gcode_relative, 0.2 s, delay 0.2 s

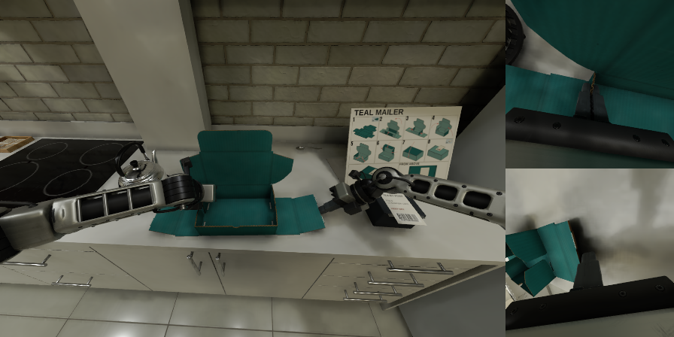R 460 -236 843, 13 57 -81, 1 -82 -58, 0. L 495 163 876, 60 1 -80, 1 -100 0, 2. Base. Head 0 41. Camera 124 0 1324, 75 0 -66, 0 -100 0

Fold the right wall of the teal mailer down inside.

T1 G91 G1 X2.9 Y12.4 Z11.0 A4.0 B-2.3 C-2.0 S0.0
T2 G91 G1 X0.0 Y0.0 Z0.0 A0.0 B0.0 C0.0 S0.0
